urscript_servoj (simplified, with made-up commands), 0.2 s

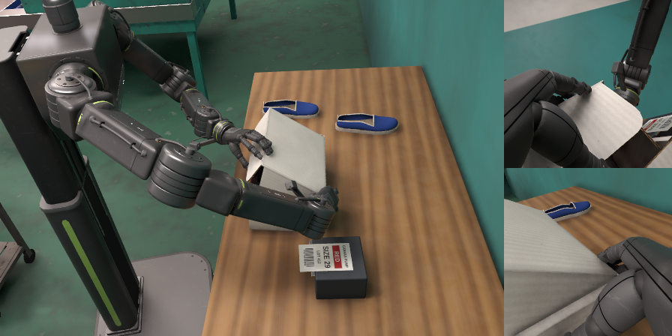R joints 78 52 -119 61 -2 51 128, 543 -269 103, -31 67 -67, 91 42 0, 81, tips 13 -10 103, 14 95 101, 3 91 105, -11 90 102, -23 87 86. L joints 33 15 -75 105 -35 -25 77, 425 -188 178, 40 -69 -60, -44 43 -79, 81, tips 7 2 104, 25 -91 104, 3 -94 104, -10 -91 102, -21 -90 84. Torso joints 776. Base. Camera 365 -1069 895, 5 77 -64, 98 -14 -10
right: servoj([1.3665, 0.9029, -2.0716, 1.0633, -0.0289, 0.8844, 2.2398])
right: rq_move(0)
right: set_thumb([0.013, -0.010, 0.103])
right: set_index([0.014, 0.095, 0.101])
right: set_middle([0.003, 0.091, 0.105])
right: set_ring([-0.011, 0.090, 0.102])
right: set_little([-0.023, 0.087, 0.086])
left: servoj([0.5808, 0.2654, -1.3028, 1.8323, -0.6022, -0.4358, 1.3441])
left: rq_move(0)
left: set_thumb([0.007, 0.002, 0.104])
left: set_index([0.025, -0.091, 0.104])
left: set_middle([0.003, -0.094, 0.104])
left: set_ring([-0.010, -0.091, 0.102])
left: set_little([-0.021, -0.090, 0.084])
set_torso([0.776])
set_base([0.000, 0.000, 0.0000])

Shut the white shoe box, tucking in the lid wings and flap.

right: servoj([1.3609, 0.9002, -2.0722, 1.0661, -0.0339, 0.9038, 2.2256])
right: rq_move(7)
right: set_thumb([0.013, -0.011, 0.103])
right: set_index([0.021, 0.068, 0.108])
right: set_middle([0.004, 0.090, 0.105])
right: set_little([-0.024, 0.088, 0.086])
left: servoj([0.7815, 0.2135, -1.4161, 1.7745, -0.2594, -0.6665, 1.2655])
left: rq_move(34)
left: set_thumb([0.011, 0.004, 0.104])
left: set_index([0.015, -0.090, 0.104])
left: set_middle([0.001, -0.083, 0.106])
left: set_ring([-0.010, -0.089, 0.103])
left: set_little([-0.025, -0.086, 0.087])
set_base([0.000, 0.000, -0.0006])
